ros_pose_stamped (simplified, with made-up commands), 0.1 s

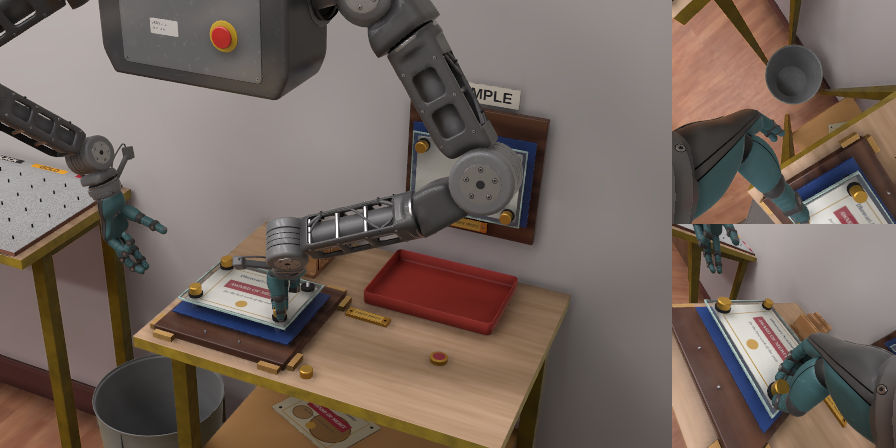R 32 -83 76, -1 0 -100, 89 46 -1, 16, tips 14 29 124, 24 60 125, 7 59 125, -10 43 55. L 88 240 94, -1 -87 -50, 0 -50 87, 96, tips 15 12 123, 24 -106 124, 6 -106 125, -10 -41 66. Base. Camera -1231 -764 1025, 80 36 -47, 42 -91 1
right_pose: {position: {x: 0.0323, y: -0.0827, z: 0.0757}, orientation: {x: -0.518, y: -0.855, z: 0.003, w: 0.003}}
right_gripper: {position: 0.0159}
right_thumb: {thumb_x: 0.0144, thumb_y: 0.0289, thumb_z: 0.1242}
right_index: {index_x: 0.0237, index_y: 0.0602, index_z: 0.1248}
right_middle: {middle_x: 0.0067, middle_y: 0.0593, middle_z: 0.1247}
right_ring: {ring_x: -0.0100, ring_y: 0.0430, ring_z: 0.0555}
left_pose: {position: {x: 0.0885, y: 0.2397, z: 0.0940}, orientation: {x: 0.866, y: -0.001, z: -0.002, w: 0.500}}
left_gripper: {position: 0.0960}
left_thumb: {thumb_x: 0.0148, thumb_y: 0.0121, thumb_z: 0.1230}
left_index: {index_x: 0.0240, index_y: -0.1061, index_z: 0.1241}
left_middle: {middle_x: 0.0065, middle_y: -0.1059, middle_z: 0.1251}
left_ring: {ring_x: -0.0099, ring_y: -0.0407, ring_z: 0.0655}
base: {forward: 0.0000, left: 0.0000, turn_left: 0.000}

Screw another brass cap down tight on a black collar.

right_pose: {position: {x: 0.0318, y: -0.0805, z: 0.0756}, orientation: {x: -0.722, y: -0.692, z: 0.002, w: 0.003}}
right_gripper: {position: 0.0014}
right_thumb: {thumb_x: 0.0175, thumb_y: 0.0427, thumb_z: 0.1205}
right_index: {index_x: 0.0226, index_y: 0.0536, index_z: 0.1229}
right_middle: {middle_x: 0.0064, middle_y: 0.0544, middle_z: 0.1227}
right_ring: {ring_x: -0.0100, ring_y: 0.0428, ring_z: 0.0557}
left_pose: {position: {x: 0.0888, y: 0.2405, z: 0.0943}, orientation: {x: 0.866, y: -0.001, z: -0.002, w: 0.500}}
left_index: {index_x: 0.0240, index_y: -0.1063, index_z: 0.1246}
left_middle: {middle_x: 0.0064, middle_y: -0.1060, middle_z: 0.1247}
left_ring: {ring_x: -0.0099, ring_y: -0.0405, ring_z: 0.0650}
base: {forward: -0.0001, left: 0.0001, turn_left: 0.000}
